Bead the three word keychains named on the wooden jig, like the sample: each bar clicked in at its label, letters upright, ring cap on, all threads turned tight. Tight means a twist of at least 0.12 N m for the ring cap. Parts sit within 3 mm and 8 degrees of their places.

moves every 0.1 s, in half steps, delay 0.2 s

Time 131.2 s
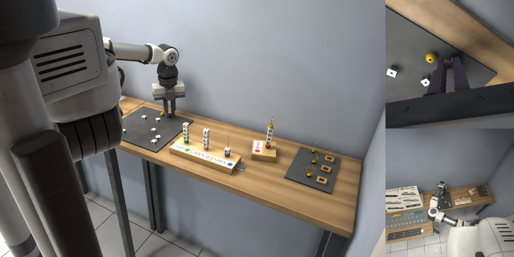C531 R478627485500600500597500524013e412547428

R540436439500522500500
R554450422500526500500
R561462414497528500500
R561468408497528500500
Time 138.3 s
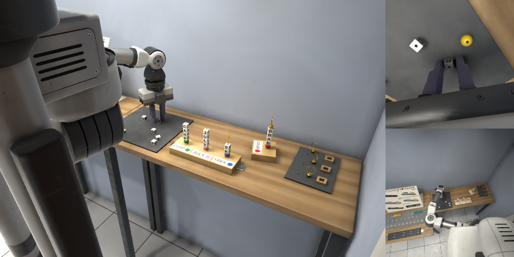C531 R468627477500600500586500550019e400548420

hold
hold
R502466499500506500500
R506434492500512500500
R528424471500522500500
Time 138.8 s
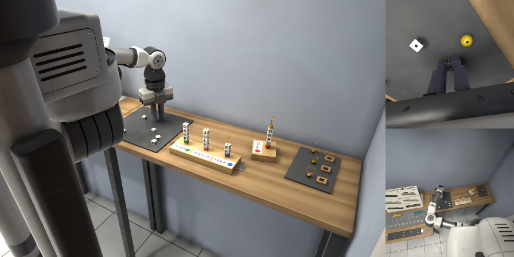C531 R468627477500600500587500550013e400548420

R551436446500532500500
R568450431500538500500
R574460423500536500500
R574468421499536498500
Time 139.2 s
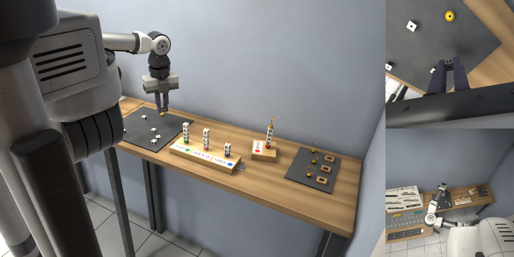C531 R475612469500600501594500534013e400540419

R574470421499536498500
R575468422497536500500
R575468422498536501500
R575468422500538500500
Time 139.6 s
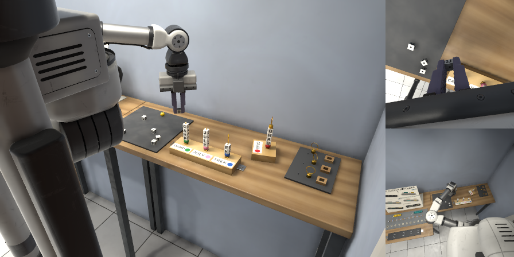C531 R490605453500600500600500508013e405536421

R576468419500538500500
R574468421499536498500
R575470422499536498500
R575472422500536500500
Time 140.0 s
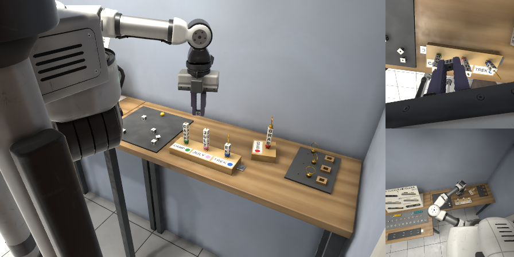C531 R506599436500600501598501482013e415532426

R574480423500536500500
R557512441500532500500
R536544462499526498500
R516550481499514498500
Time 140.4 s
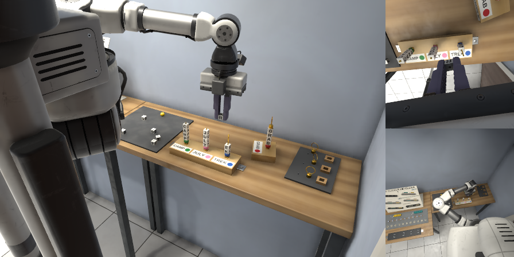C531 R522594420500600501590500457013e430529432

R505534493
R502522499
R500518500
R500512500
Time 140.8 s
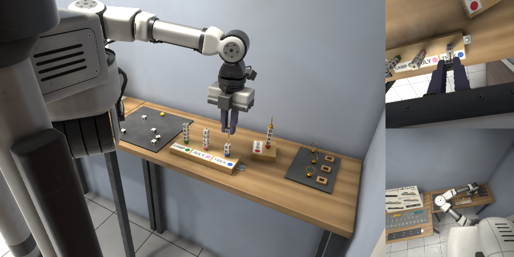C531 R525602417500600500586500449013e436533435

hold
hold
hold
R500520500
R500538500
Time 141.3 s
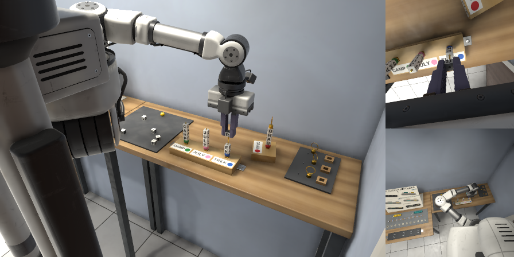C531 R525605417500600500586500449013e437534435

R500538500
R500526500500500500513
R500512500
hold
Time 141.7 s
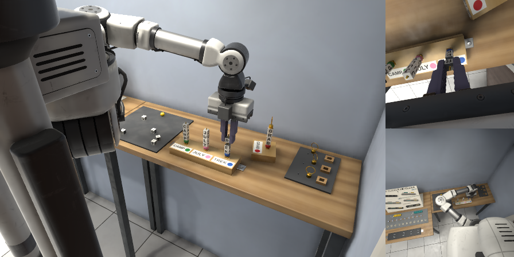C531 R525610417500600500586500449013e438537436

hold
hold
R500500500
hold
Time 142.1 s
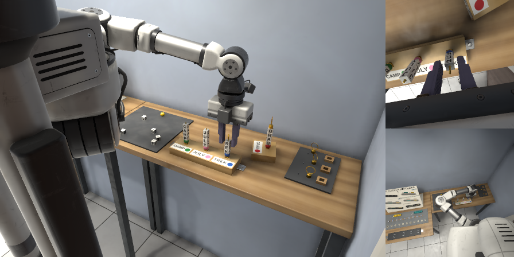C531 R525612417500600500586500449026e438538436

hold
R497468503500496500500
R490438506500488500497
R463430521500478500500
R435444535498472501500
R415470549498468501500
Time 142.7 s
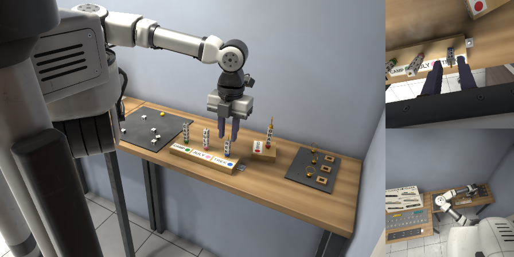C531 R524606417500600500588500453026e436534435

R407494554500468500500
R402508555500468500500
R404512554500468500500
R404514554498468501500
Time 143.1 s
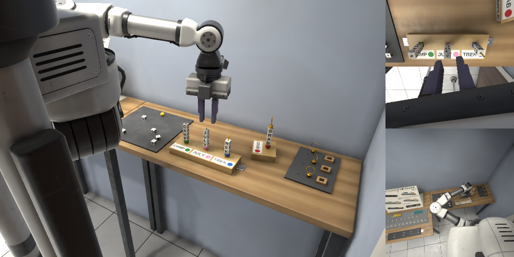C531 R508598426500600500596500473023e418531428

R404516554498468501500
R408526553501468502500e439506450
R413542549501466502500
R427564541501466502500
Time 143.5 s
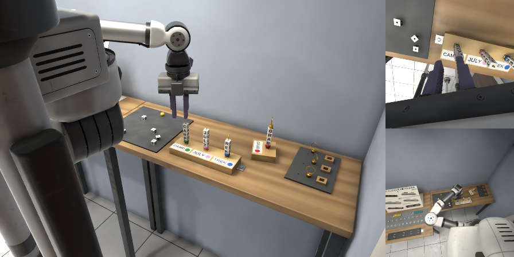C531 R488601438500600499600500495023e400533417

R445580531500468500500
R469580519500476500500
R485566507500482500500
R498538501
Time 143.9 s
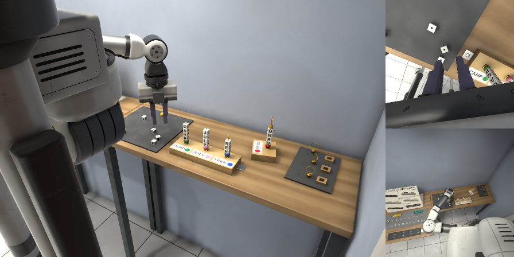C531 R473613446500600500598500519023e391538410

R500514500
hold
hold
R500508500
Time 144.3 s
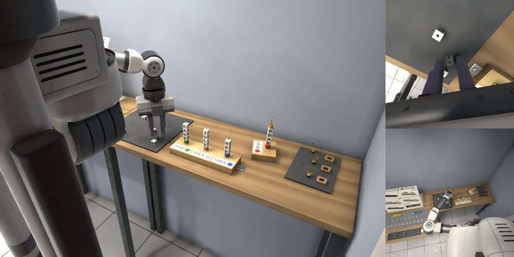C531 R471622448500600500596500527023e391543411

R498516501
R498522501
R500522500
R502516499
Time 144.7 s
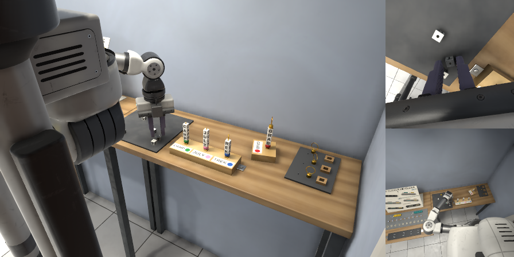C531 R471624448500600500596500527023e391543411

R500506500
hold
R500498500500500500477
R500500500
